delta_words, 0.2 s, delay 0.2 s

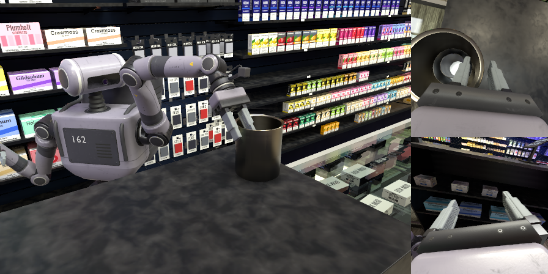R -823 477 1039, 58 7 -81, -75 -33 -57, 94. L 93 289 763, 36 75 -55, -84 0 -55, 40. Camera 1626, -1 36 93, 100 3 0

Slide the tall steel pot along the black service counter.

R right 0 L right 0 close 24
